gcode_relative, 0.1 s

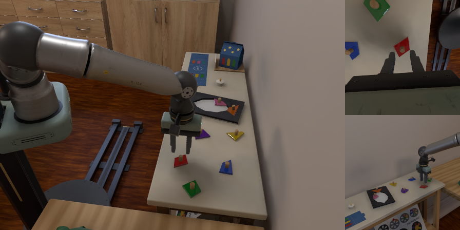R 458 -362 59, 0 0 -100, -88 48 0, 34. Base. Camera 233 -899 621, 28 75 -60, 94 -34 0

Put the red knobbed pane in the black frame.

G91 G1 X-0.1 Y-0.1 Z-3.0
